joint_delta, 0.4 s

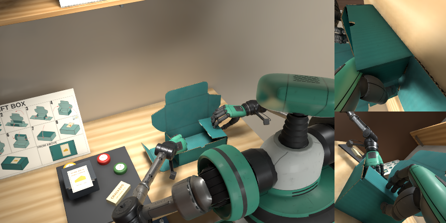R joints 36 40 -37 83 128 -60 -92, 504 -79 943, 18 68 -71, 0 73 69, 29, tips 15 25 124, 21 70 125, 4 69 126, -13 70 121, -28 72 109. L joints 35 54 -53 109 51 -30 -62, 530 137 880, 77 6 -63, 0 100 9, 0, tips 12 -38 123, 21 -52 125, 5 -50 124, -12 -49 120, -28 -50 109. Torso joints 298. Base. Camera -448 554 1912, 73 -30 -61, -41 -91 -4

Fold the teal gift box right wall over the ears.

R557548420598328596629499t499500500i500500500m500500500r500500500l500500500 L492496491483496519487500t506476490i499513494m500506497r500501500l500500500 B500500500
